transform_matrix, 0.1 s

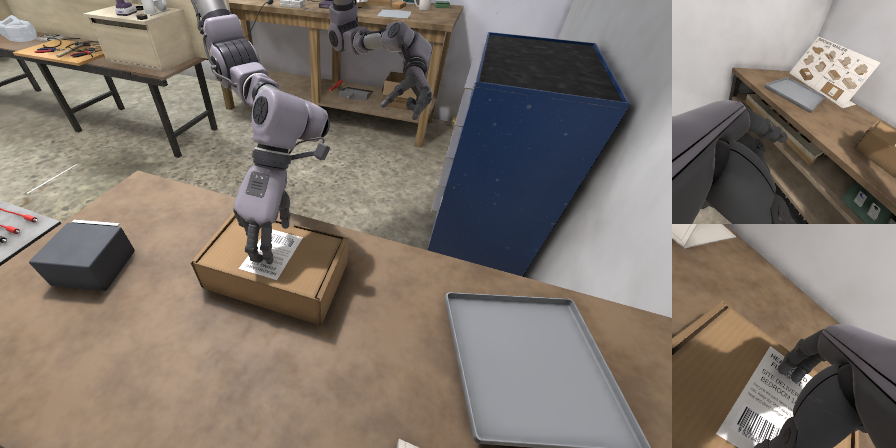R 627 -334 104, -5 5 -100, 59 -80 -7, 73, tips 15 4 125, 25 91 125, 5 93 125, -11 40 66, -27 38 60. L 431 154 153, 10 -81 -57, -99 -13 0, 71, tips 15 12 123, 26 -103 125, 5 -44 74, -11 -40 66, -27 -38 60. Base. Camera 1051 -495 561, -59 42 -69, 57 82 1
right matrix: 0.806 0.590 -0.046 0.627 0.592 -0.804 0.054 -0.334 -0.005 -0.071 -0.997 0.104; gripper: 0.073; thumb: 0.015 0.004 0.125; index: 0.025 0.091 0.125; middle: 0.005 0.093 0.125; ring: -0.011 0.040 0.066; little: -0.027 0.038 0.060
left matrix: 0.072 -0.992 0.104 0.431 -0.567 -0.126 -0.814 0.154 0.821 0.000 -0.572 0.153; gripper: 0.071; thumb: 0.015 0.012 0.123; index: 0.026 -0.103 0.125; middle: 0.005 -0.044 0.074; ring: -0.011 -0.040 0.066; little: -0.027 -0.038 0.060
base: 0.000 0.000 0.000

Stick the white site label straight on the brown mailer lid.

right matrix: 0.806 0.591 -0.030 0.631 0.592 -0.805 0.040 -0.338 0.000 -0.050 -0.999 0.104; gripper: 0.055; thumb: 0.016 0.021 0.123; index: 0.024 0.085 0.126; middle: 0.005 0.083 0.124; ring: -0.011 0.040 0.064; little: -0.027 0.038 0.058
left matrix: 0.072 -0.992 0.104 0.431 -0.567 -0.126 -0.814 0.154 0.821 0.000 -0.571 0.153; index: 0.026 -0.105 0.124
